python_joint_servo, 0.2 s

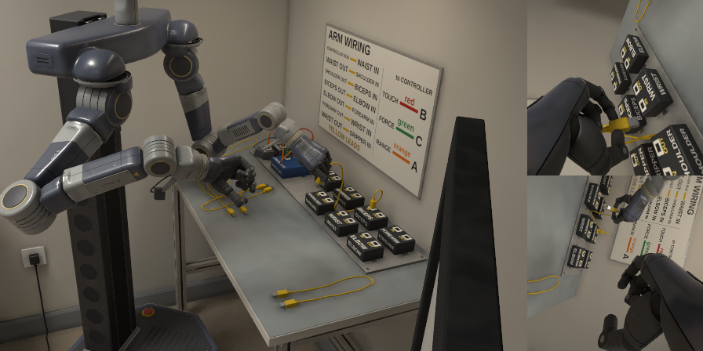R joints 96 58 -84 122 91 -51 -97, 460 -238 1053, 85 0 -53, 0 100 0, 23, tips 16 20 106, 16 74 107, 7 43 74, -10 40 66, -22 39 60. L joints 22 18 -36 107 2 -70 -37, 546 161 933, 44 40 -81, -73 69 -6, 4, tips 18 -32 107, 20 -58 109, 7 -45 63, -10 -43 56, -22 -42 51. Torso joints 601. Base. Camera 797 -1288 1637, -26 86 -43, 95 30 3
right.servo_j([1.668, 1.005, -1.458, 2.122, 1.583, -0.890, -1.687])
right.gripper.move(0.023)
right.move_thumb(0.016, 0.020, 0.106)
right.move_index(0.016, 0.074, 0.107)
right.move_middle(0.007, 0.043, 0.074)
right.move_ring(-0.010, 0.040, 0.066)
right.move_little(-0.022, 0.039, 0.060)
left.servo_j([0.384, 0.316, -0.623, 1.868, 0.041, -1.218, -0.647])
left.gripper.move(0.004)
left.move_thumb(0.018, -0.032, 0.107)
left.move_index(0.020, -0.058, 0.109)
left.move_middle(0.007, -0.045, 0.063)
left.move_ring(-0.010, -0.043, 0.056)
left.move_little(-0.022, -0.042, 0.051)
torso.move(0.601)
base.move(0.000, 0.000, 0.000)

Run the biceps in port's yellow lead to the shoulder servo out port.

right.servo_j([1.667, 1.005, -1.458, 2.121, 1.582, -0.889, -1.687])
right.gripper.move(0.024)
right.move_index(0.016, 0.074, 0.108)
left.servo_j([0.475, 0.202, -0.628, 1.833, 0.009, -0.986, -0.849])
left.gripper.move(0.000)
left.move_thumb(0.019, -0.045, 0.100)
left.move_index(0.021, -0.044, 0.100)
left.move_ring(-0.010, -0.042, 0.056)
